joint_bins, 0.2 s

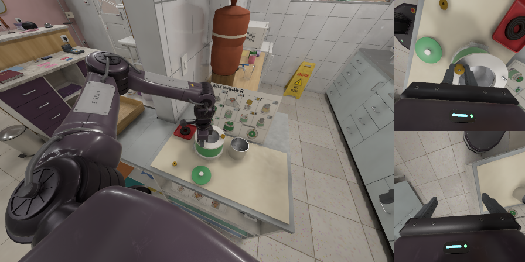R joints 147 55 -141 103 -84 28 126, 459 -353 336, 0 0 -100, 0 100 0, 110. L joints 105 47 -121 100 -69 6 84, 483 252 141, 0 0 -100, 84 54 0, 24. Torso joints 843. Base. Head 34 48. Camera 122 43 692, 56 37 -74, 55 -83 0

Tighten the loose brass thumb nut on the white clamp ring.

128 128 128 128 128 128 128 255 132 127 122 129 132 130 46 29 128 128 128 128 128 128
